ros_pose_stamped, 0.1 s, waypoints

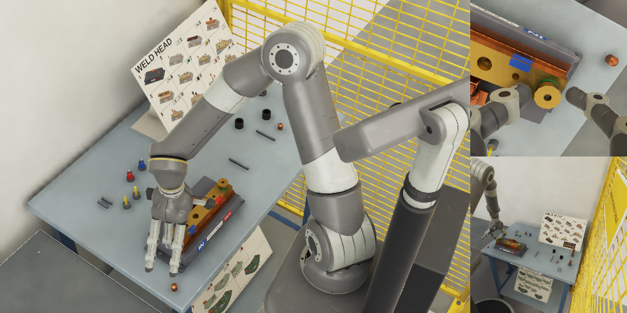R 469 -8 108, 0 0 -100, -22 97 0, 37, tips 0 -31 175, 30 123 158, 0 29 178, -30 124 157. Camera -69 748 1446, 29 -59 -75, -89 -45 0
pose: {position: {x: 0.4693, y: -0.0077, z: 0.1077}, orientation: {x: 0.113, y: -0.994, z: -0.001, w: 0.001}}
gripper: {position: 0.0374}
thumb: {thumb_x: 0.0000, thumb_y: -0.0313, thumb_z: 0.1754}
index: {index_x: 0.0303, index_y: 0.1232, index_z: 0.1584}
middle: {middle_x: 0.0000, middle_y: 0.0294, middle_z: 0.1781}
ring: {ring_x: -0.0303, ring_y: 0.1245, ring_z: 0.1572}

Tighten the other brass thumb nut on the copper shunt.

pose: {position: {x: 0.4703, y: -0.0089, z: 0.1077}, orientation: {x: 0.111, y: -0.994, z: -0.001, w: 0.001}}
gripper: {position: 0.0287}
thumb: {thumb_x: 0.0000, thumb_y: -0.0278, thumb_z: 0.1754}
index: {index_x: 0.0303, index_y: 0.1251, index_z: 0.1564}
middle: {middle_x: 0.0000, middle_y: 0.0250, middle_z: 0.1781}
ring: {ring_x: -0.0303, ring_y: 0.1248, ring_z: 0.1569}
